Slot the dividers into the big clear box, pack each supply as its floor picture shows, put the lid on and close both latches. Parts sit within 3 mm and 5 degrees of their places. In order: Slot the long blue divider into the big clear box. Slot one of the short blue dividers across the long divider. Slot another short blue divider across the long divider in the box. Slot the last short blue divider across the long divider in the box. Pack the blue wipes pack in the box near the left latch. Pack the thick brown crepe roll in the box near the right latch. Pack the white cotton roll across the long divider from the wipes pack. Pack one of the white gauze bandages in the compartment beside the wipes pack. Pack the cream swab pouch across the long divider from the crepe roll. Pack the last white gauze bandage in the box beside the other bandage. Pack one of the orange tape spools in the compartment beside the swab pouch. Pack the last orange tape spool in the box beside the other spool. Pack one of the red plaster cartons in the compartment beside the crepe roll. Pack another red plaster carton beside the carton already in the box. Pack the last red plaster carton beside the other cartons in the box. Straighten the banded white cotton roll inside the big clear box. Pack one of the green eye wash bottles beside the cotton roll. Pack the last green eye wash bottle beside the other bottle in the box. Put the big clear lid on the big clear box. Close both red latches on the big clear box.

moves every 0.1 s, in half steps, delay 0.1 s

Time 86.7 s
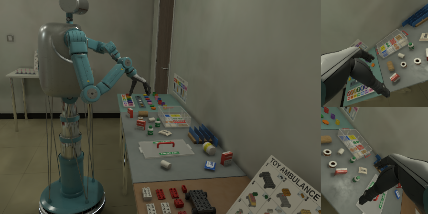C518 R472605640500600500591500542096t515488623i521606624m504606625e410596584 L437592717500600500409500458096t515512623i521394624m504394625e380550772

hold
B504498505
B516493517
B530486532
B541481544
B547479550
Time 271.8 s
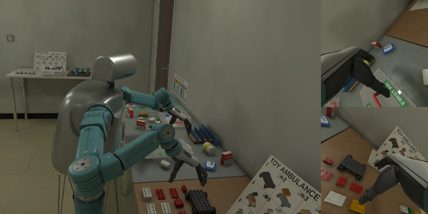C518 R532638458500600500600500501096t515488623i521606624m504606625e452611417 L532638573500600499400500499096t515512623i521394624m504394625e506620639

B500500496
B498499483
B497499465
B496499451
B495498445
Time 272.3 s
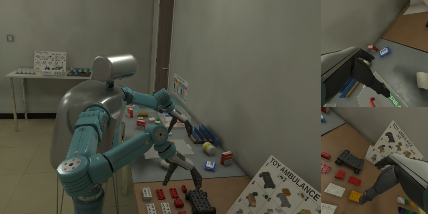C518 R522638447500600500600500492096t515488623i521606624m504606625e438611413 L532638561500600499400500508096t515512623i521394624m504394625e513620630

B495498450
B496499462
B498500481
hold
hold
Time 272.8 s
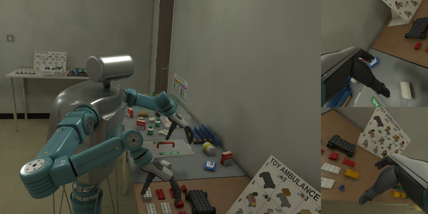C518 R508638435500600500598500481096t515488623i521606624m504606625e420611411 L531638547500600500402500519096t515512623i521394624m504394625e519620617

hold
hold
hold
hold
B498494500
B495481501
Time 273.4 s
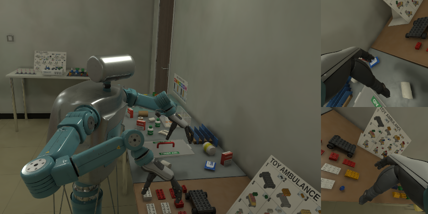C518 R508638435500600499598500481096t515488623i521606624m504606625e420611410 L531638547500600499402500519096t515512623i521394624m504394625e519620617

B491467501
B489461501
B491465502
B495479501
hold
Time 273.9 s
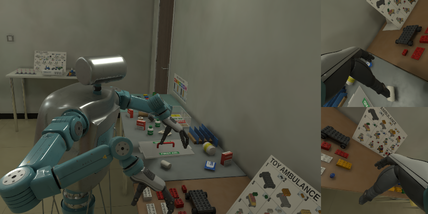C518 R500638418500600500598500481096t515488623i521606624m504606625e413611395 L523638531500600500402500519096t515512623i521394624m504394625e511620602

hold
hold
hold
hold
hold
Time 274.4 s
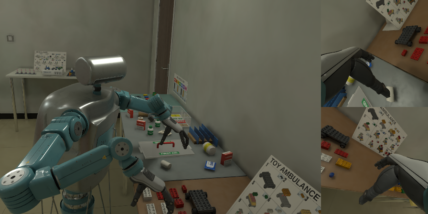C518 R501638420500600500598500481096t515488623i521606624m504606625e413611395 L523638532500600499402500519096t515512623i521394624m504394625e511620602

B501501500
B508505500
B518511499
B524515498
B521513499
hold
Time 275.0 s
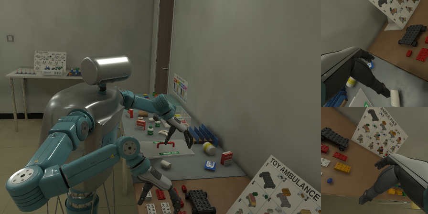C518 R509638423500600500598500481096t515488623i521606624m504606625e422611399 L532638535499600499402500519096t515512623i521394624m504394625e521620606

hold
hold
hold
hold
hold
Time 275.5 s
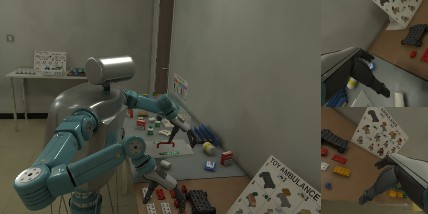C518 R510638423500600500598500481096t515488623i521606624m504606625e422611399 L533638536500600499402500519096t515512623i521394624m504394625e521620606

hold
B502495500
B508484500
B513473499
B514470499
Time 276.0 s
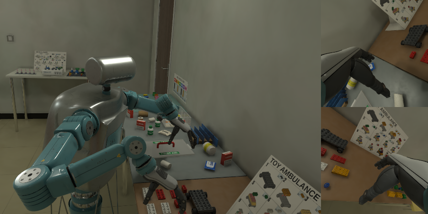C518 R512638416500600499598500481096t515488623i521606624m504606625e424611392 L535638529500600499402500519096t515512623i521394624m504394625e523620599

B510478499
hold
hold
hold
hold
